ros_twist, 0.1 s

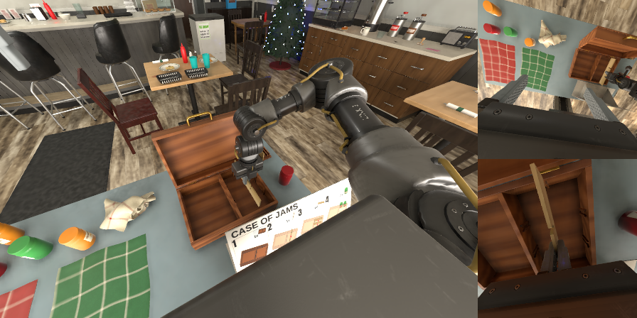R 442 -224 111, 0 0 -100, 1 -100 0, 4. L 488 200 596, 0 0 -100, 0 -100 0, 110. Base. Head -26 49. Camera 121 -34 672, 59 -29 -75, -43 -90 0

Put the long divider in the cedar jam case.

right_twist: {linear: {x: -0.003, y: 0.007, z: -0.013}, angular: {x: 0.00, y: 0.00, z: 0.00}}
right_gripper: {position: 0.000}
left_twist: {linear: {x: 0.000, y: 0.000, z: 0.000}, angular: {x: 0.00, y: 0.00, z: 0.00}}
left_gripper: {position: 0.110}
cmd_vel: {linear: {x: 0.000, y: 0.000}, angular: {z: 0.00}}
head: {pan: 0.00, tilt: 0.00}
